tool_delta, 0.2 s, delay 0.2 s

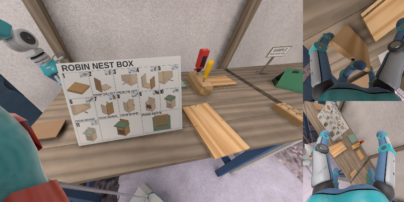R 452 -192 -7, -54 46 71, 82 6 57, 126, tips 0 -73 123, 72 0 123, 0 72 123, -72 0 123. L -435 292 458, 24 96 13, 84 -27 47, 67, tips 0 98 105, 63 0 123, 0 17 79, -64 0 124. Base. Head 35 42. Camera 1243, 0 67 74, 100 0 0

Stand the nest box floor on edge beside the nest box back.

R500500500t500500500r500500500 L501529487533501500501t500501500i478500502m500500500r523500502 E500500
